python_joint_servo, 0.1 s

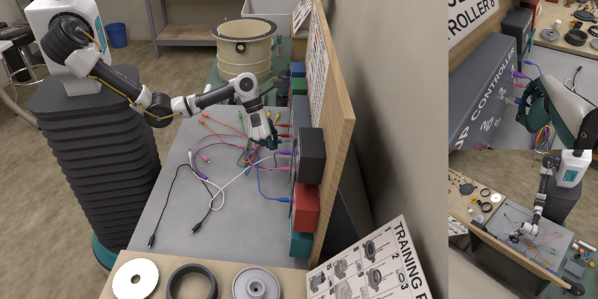R joints 37 1 71 -29 -90 116, 607 -333 919, 52 7 -85, -29 -92 -26, 2, tips 18 33 107, 19 56 109, 6 45 63, -10 43 55, -22 42 51. Torso joints 379. Base. Camera 340 -1115 1583, 9 76 -64, 99 -16 -5
arm.servo_j([0.639, 0.016, 1.240, -0.507, -1.573, 2.024])
arm.gripper.move(0.002)
arm.move_thumb(0.018, 0.033, 0.107)
arm.move_index(0.019, 0.056, 0.109)
arm.move_middle(0.006, 0.045, 0.063)
arm.move_ring(-0.010, 0.043, 0.055)
arm.move_little(-0.022, 0.042, 0.051)
torso.move(0.379)
base.move(0.000, 0.000, 0.000)

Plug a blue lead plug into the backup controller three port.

arm.servo_j([0.630, 0.016, 1.255, -0.507, -1.578, 2.021])
arm.gripper.move(0.000)
arm.move_thumb(0.019, 0.040, 0.102)
arm.move_index(0.021, 0.044, 0.102)
